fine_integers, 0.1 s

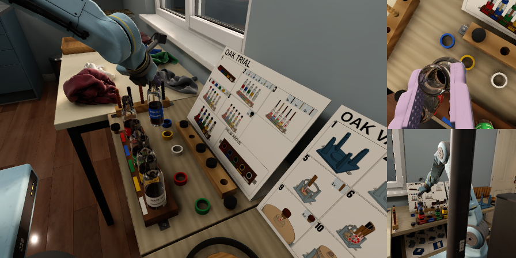R 599 130 213, 49 42 -76, 66 -75 1, 25. Base. Camera 460 -444 477, 33 73 -60, 91 -41 1
59934,13029,21250,-25690,-9763,-9462,2531,0,0,0

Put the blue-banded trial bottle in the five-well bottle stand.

55788,10050,21655,-25372,-10225,-9192,0,2,-22,0
